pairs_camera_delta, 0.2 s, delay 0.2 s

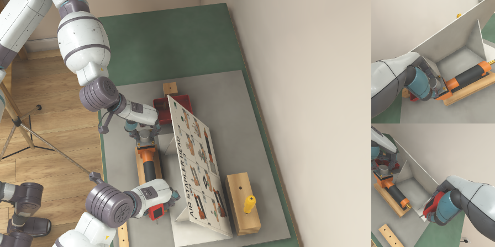R -88 230 1244, -1 49 87, 87 -43 26, 36, tips 21 29 153, 29 84 155, 6 85 154. L -134 34 1455, -2 52 86, -99 13 -10, 17, tips 22 -32 153, 23 -83 155, 9 -56 79. Base. Camera 1465, 2 -50 -87

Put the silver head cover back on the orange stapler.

R: position x=+0 y=-1 z=-1 grip=-15 thumb thumb_x=+4 thumb_y=+38 thumb_z=-13 index index_x=+0 index_y=-25 index_z=-8 middle middle_x=+0 middle_y=-12 middle_z=-4 | L: position x=-1 y=+3 z=+6 grip=-15 thumb thumb_x=+2 thumb_y=-14 thumb_z=-4 index index_x=+2 index_y=+15 index_z=-4 middle middle_x=+0 middle_y=+0 middle_z=-1 | base forward=+0 left=+0 turn_left=+0.0
